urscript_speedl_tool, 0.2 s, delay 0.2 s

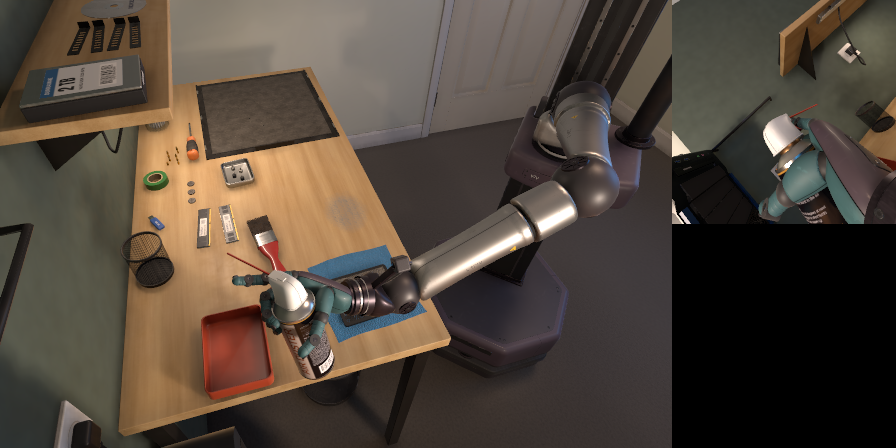R -91 530 299, -56 -12 -82, -76 -30 57, 84, tips 17 -11 121, 26 128 112, 5 47 111, -10 40 108, -25 41 103. Camera 1520, 0 73 68, 100 0 0

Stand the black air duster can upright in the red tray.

speedl(in_tool([-0.110, 0.180, 0.015, 0.09, 0.01, -0.09]), a=5)
rq_move(66)
set_thumb([-0.006, -0.004, -0.001])
set_index([0.003, 0.012, -0.009])
set_middle([0.000, 0.000, 0.000])
set_ring([0.000, 0.000, 0.000])
set_little([0.000, 0.000, 0.000])
